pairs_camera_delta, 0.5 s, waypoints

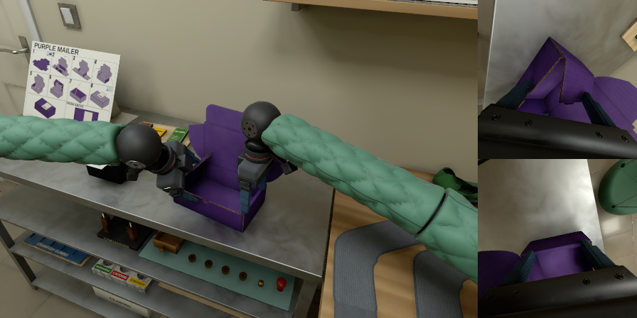R 39 93 718, -4 82 57, -47 49 -74, 90. L -118 53 738, 38 38 84, -2 -91 42, 99. Base. Camera 563, 5 -82 -57

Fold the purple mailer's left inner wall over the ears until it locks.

R: position x=-1 y=+16 z=+12 rotation rx=-0.2 ry=+0.6 rz=+0.5 grip=+1 | L: position x=+19 y=+17 z=+2 rotation rx=-10.0 ry=-6.7 rz=+3.6 grip=-3 | base forward=+0 left=+0 turn_left=-0.1
